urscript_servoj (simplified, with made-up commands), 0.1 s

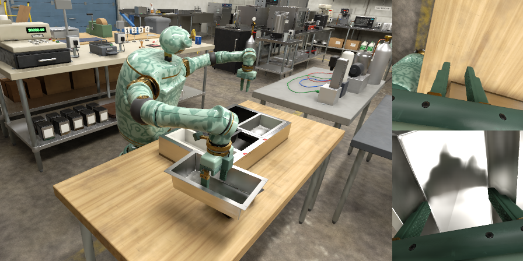R joints 125 63 -100 52 -129 123 -37, 560 -593 925, 0 0 -100, 29 96 0, 99. L joints 116 75 -85 104 -131 129 56, 493 426 918, 0 0 -100, 96 -29 0, 27. Torso joints 165. Base. Camera 680 -1233 1431, -25 86 -45, 95 31 6
right: servoj([2.1843, 1.1067, -1.7528, 0.9162, -2.2596, 2.1414, -0.6509])
right: rq_move(26)
left: servoj([2.0239, 1.3133, -1.4752, 1.8089, -2.2885, 2.2483, 0.9807])
left: rq_move(193)
set_torso([0.165])
set_base([0.000, 0.000, 0.0000])

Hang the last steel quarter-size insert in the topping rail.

right: servoj([2.1899, 1.1286, -1.7475, 0.9984, -2.2622, 2.1492, -0.6204])
right: rq_move(15)
left: servoj([2.0233, 1.3151, -1.4751, 1.8092, -2.2877, 2.2472, 0.9800])
set_base([0.000, 0.000, -0.0001])
